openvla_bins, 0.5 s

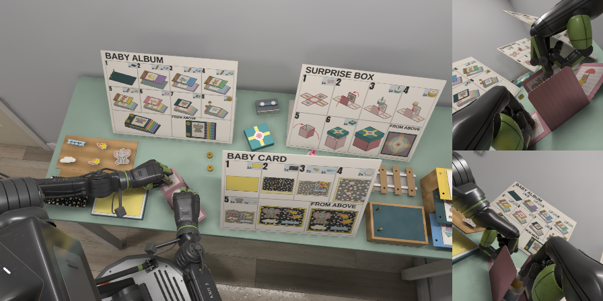R -142 145 1133, -12 -16 98, -6 -98 -17, 0, tips 21 44 80, 17 46 124, 6 44 75, -10 40 66, -22 38 59. L -187 104 1202, 49 25 84, -78 55 29, 0, tips 21 -44 80, 17 -48 125, 6 -44 74, -10 -40 66, -23 -38 59. Base. Camera 1147, 0 -42 -91

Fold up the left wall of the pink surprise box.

128 130 130 128 128 128 0 128 128 128 128 128 128 128 128 128 128 128 128 128 128 128 128 128 128 128 128 128 0 128 128 128 128 128 128 128 128 128 128 128 128 128 128 128 128 128 128
